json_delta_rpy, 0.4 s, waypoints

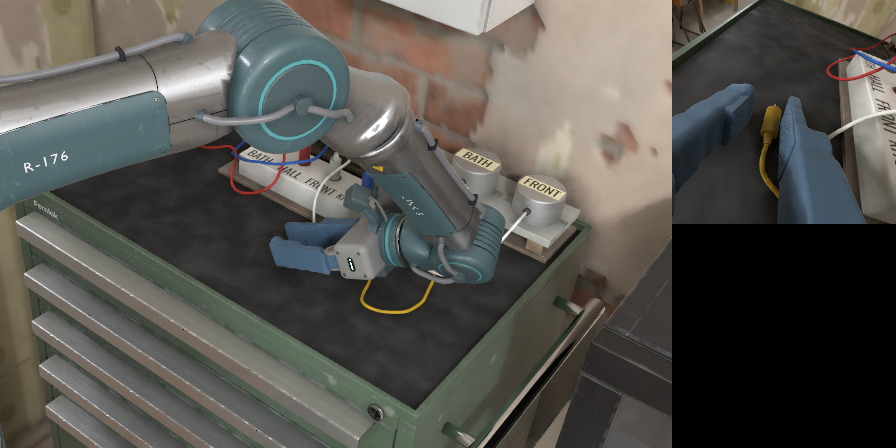R 631 -30 27, -10 91 -39, 99 10 0, 28. Base. Camera -123 -586 753, 67 44 -60, 60 -80 8

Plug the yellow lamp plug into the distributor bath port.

{"arm": {"position": {"x": 0.2, "y": -0.3, "z": -9.8}}, "base": {"forward": 0.1, "left": -0.1, "turn_left": 0.0}}
